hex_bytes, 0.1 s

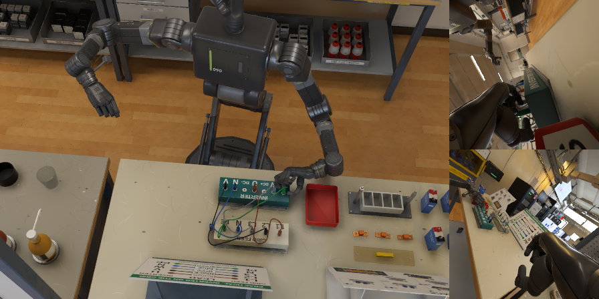R -388 1463 1056, 26 91 -33, 57 -42 -71, 10, tips 18 29 107, 17 65 108, 6 43 74, -10 40 66, -21 39 60. L 233 1648 840, -56 29 -78, 83 13 -55, 15, tips 17 -25 106, 17 -68 108, 7 -43 70, -10 -40 61, -22 -40 55. Base. Camera 1716, 1 85 53, 100 -1 0

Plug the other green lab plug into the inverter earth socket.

800800800800800800E58800800800800800800800800800800800800800800800800800800800800800D7D8008008008008008008008008008017FA80C800800800800800800
